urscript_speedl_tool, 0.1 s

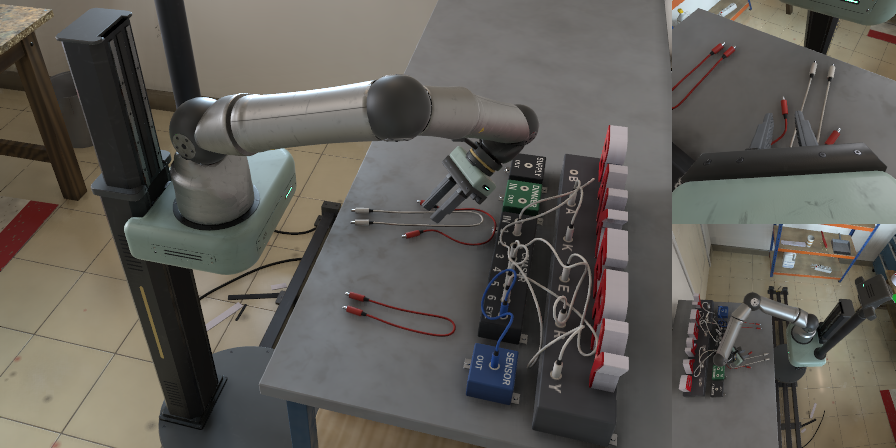R 157 887 1075, -68 71 -21, -30 0 95, 30. Base. Camera 1764, -2 65 76, 100 4 0

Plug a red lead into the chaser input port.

speedl(in_tool([0.011, 0.009, 0.083, 0.07, 0.01, -0.06]), a=5)
rq_move(206)
set_base([0.000, 0.000, 0.00])
